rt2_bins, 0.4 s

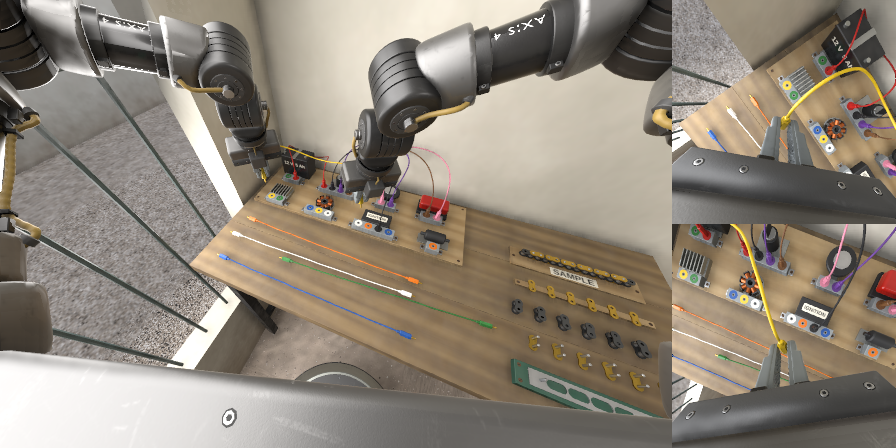R 522 -22 194, 29 9 -95, 30 -95 0, 11. L 597 245 194, 28 13 -95, 42 -91 0, 11. Base. Camera 126 7 577, 62 5 -78, 8 -100 0

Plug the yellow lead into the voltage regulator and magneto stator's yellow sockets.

0 179 196 102 147 67 125 254 164 146 102 156 70 124 255 128 128 128
